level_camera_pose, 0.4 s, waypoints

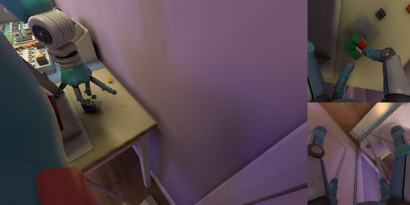R 185 517 -212, -1 100 -1, -68 0 73, 126, tips 0 -73 123, 72 0 123, 0 72 123, -72 0 123. L -231 311 339, 0 100 0, -13 0 99, 27, tips 0 20 123, 96 0 109, 0 -20 124, -94 0 110. Base. Head 47 45. Camera 1187, 0 71 71, 100 0 0
R546629197499600499432500573126t500500500i500500500m500500500r500500500 L442578335500600500487500599027t500500500i500500500m500500500r500500500 B500500500 E500500

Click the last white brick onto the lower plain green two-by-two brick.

L446559342503600500473501596027t500501500r497500497
